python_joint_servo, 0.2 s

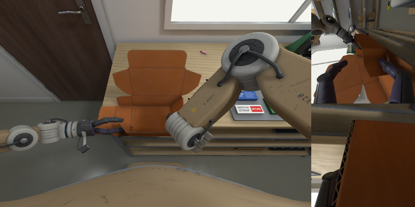R joints 84 -13 -134 112 -84 -56 141, 361 -102 851, 66 4 -75, -3 100 3, 36, tips 0 -25 145, 0 27 145. L joints 35 62 -90 103 2 33 36, 291 145 897, 19 -96 -20, -1 20 -98, 79, tips 0 49 146, 0 -47 147. Torso joints 547. Base. Head 0 58. Camera 85 3 1401, 52 0 -85, 0 -100 0
right.servo_j([1.463, -0.227, -2.342, 1.961, -1.464, -0.970, 2.461])
right.gripper.move(0.036)
right.move_thumb(0.000, -0.025, 0.145)
right.move_index(0.000, 0.027, 0.145)
left.servo_j([0.619, 1.076, -1.565, 1.791, 0.041, 0.577, 0.623])
left.gripper.move(0.079)
left.move_thumb(0.000, 0.049, 0.146)
left.move_index(0.000, -0.047, 0.147)
torso.move(0.547)
base.move(0.000, 0.000, 0.000)
head.move(0.001, 1.019)

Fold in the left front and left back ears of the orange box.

right.servo_j([1.456, -0.231, -2.345, 1.952, -1.461, -0.964, 2.451])
right.gripper.move(0.021)
right.move_thumb(0.000, -0.008, 0.139)
right.move_index(0.000, 0.001, 0.137)
left.servo_j([0.718, 0.958, -1.568, 1.723, -0.063, 0.577, 0.659])
left.move_index(0.000, -0.048, 0.147)
torso.move(0.545)
